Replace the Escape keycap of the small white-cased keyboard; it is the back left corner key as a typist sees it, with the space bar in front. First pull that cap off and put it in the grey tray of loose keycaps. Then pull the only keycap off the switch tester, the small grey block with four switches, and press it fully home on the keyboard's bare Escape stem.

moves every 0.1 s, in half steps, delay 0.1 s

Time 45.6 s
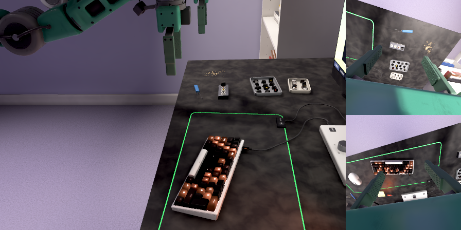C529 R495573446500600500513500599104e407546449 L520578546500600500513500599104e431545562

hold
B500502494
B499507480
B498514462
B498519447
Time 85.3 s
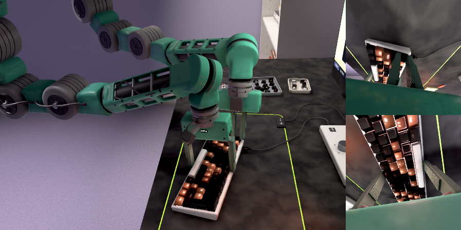C529 R514633419508600497407509536098e422592451 L535634445494597475593497464014e471581526

hold
hold
hold
hold
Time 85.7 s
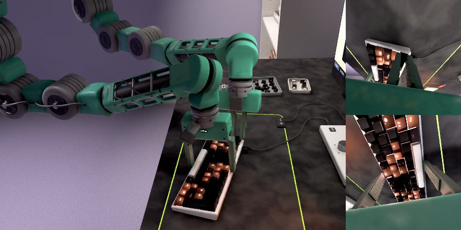C529 R514633419508600497407509536098e422592451 L535634445494597475593497464014e471581526

hold
hold
hold
hold
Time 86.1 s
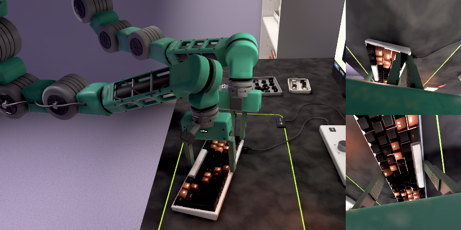C529 R514633419508600497407509536098e422592451 L535633445494597475593497464014e471581526

L500502500
hold
hold
hold
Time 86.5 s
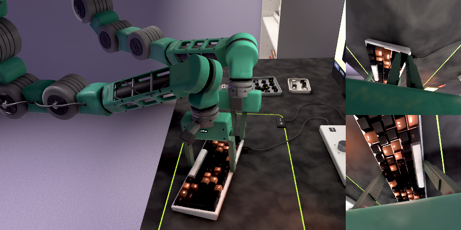C529 R514633419508600497407509536098e422592451 L535634445494597475593497464014e471581526

hold
hold
hold
hold
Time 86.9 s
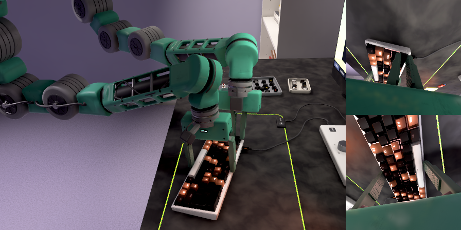C529 R514633419508600497407509536098e422592451 L535634445494597475593497464014e471581526

hold
hold
L500500500500500500510
L500500500500500500505
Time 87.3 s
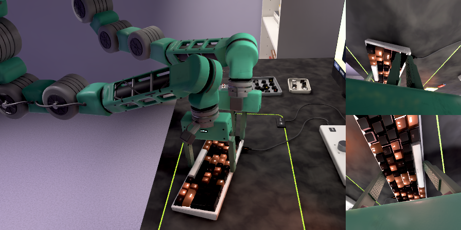C529 R514633419508600497407509536098e422592451 L535634445494597475593497464014e471581526

hold
hold
L498500501
hold
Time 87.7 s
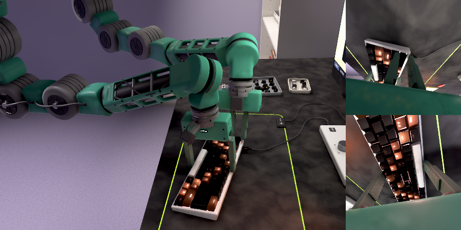C529 R514633419508600497407509536098e422592451 L535633445494597475593497464019e471581526

L496498502504498494500
L499490503513498486500
L504486500521498482500
R496512502 L514490496524498485500
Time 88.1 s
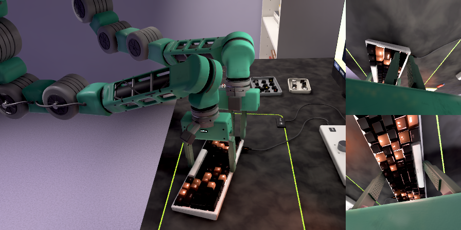C529 R514633419508600497407509536098e422592451 L535632446500598480593493464019e469582526

R496514502 L517498495523498488500
R496518502 L514504496520498491500
L507510501515498494500e505470476
R496520502e496506502 L503514503507500497500e505496487
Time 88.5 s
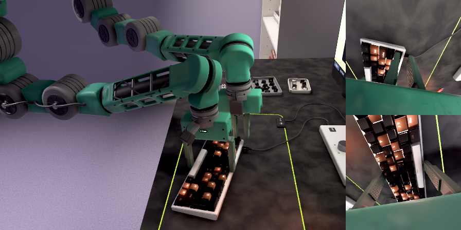C529 R514633419508600497407509535098e422592451 L538632445507600495593491464019e470572519

Re494504502 L499518503e500512496
R494520502 L499518503e500514500
L496524506
L494528507
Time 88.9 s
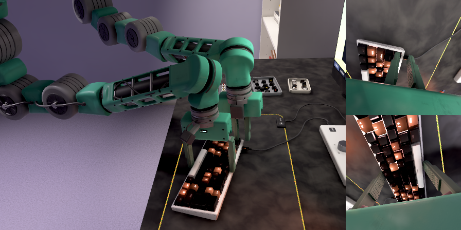C529 R514634419508600497407509535098e421591451 L539634444509600496593491464019e470572518

L494530507
hold
hold
hold
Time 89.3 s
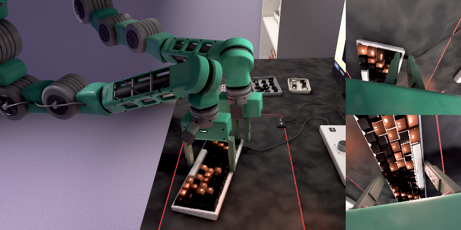C529 R514634419508600497407509535098e421591451 L539634444509600496593490464018e470573518

R496516502 L496520506
R498510501 L496510506
R500502500 L497500503
R502492499 L499488503502500499531
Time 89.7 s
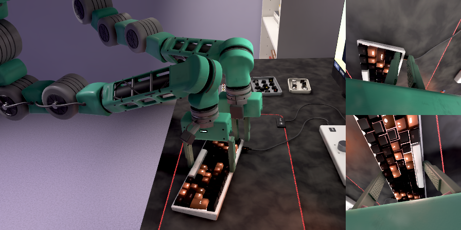C529 R514634419508600497407509535098e422591451 L538634445508600496593491464018e470572518

R500468500 L499466503
R497442499 L496444506500500500500
R488414497 L488420518
R476404491 L480412535
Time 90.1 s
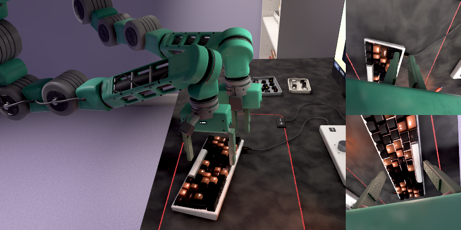C529 R514626419508600497407509536099e422589450 L538626446509600497593491464025e470570518

R467410488 L472422547
R463428490 L470440548
R467448490 L474460540
R477466492e485474500 L482476529e492506512
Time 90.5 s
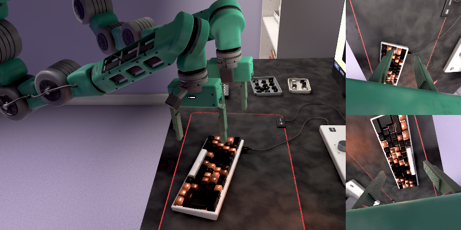C529 R507609417508600497407509535099e420581450 L533611454509600496593490464049e466573523

R489484494 L490488517
hold
hold
hold
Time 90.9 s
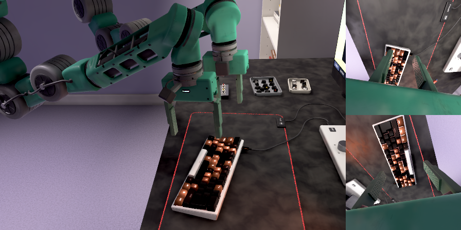C529 R505606416508600497407508536099e418577450 L531609457509600497593491464049e464574526

hold
hold
hold
hold
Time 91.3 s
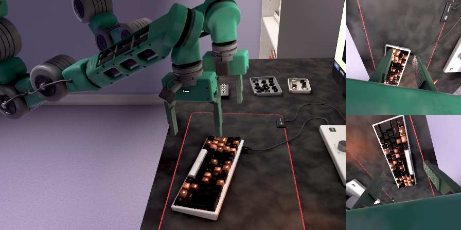C529 R505606416508600497407508536099e418577450 L531609457508600497593491464049e464574526

hold
hold
hold
hold
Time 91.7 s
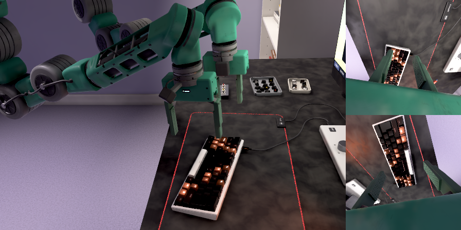C529 R505606416508600497407508536099e418577450 L531609457508600497593491464049e464574526

hold
hold
hold
hold
